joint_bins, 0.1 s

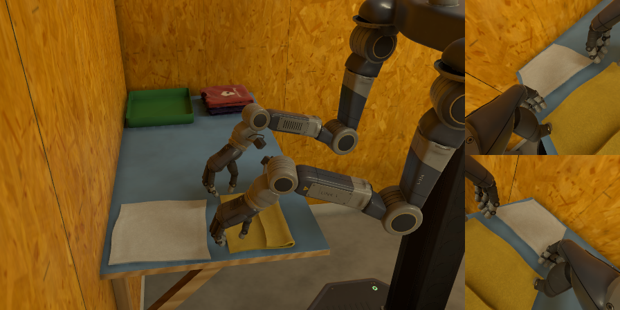R joints -9 17 -1 91 6 -70 1, 532 -98 843, -2 10 -99, 98 18 0, 30, tips 15 24 124, 21 69 126, 4 69 125, -12 70 122, -28 72 109. L joints -20 17 13 91 3 -71 -2, 531 98 842, -2 -10 -99, -99 17 0, 30, tips 15 -24 124, 21 -69 125, 4 -69 125, -13 -70 122, -28 -71 109. Torso joints 611. Base. Camera 644 934 1564, -12 -86 -50, -99 14 -1

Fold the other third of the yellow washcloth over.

128 127 128 127 128 130 128 80 128 128 128 128 128 128 128 128 128 128 128 128 128 128 128 128 128 128 126 128 131 128 80 128 128 128 128 128 128 128 128 128 128 128 128 128 128 128 128 128 128 128
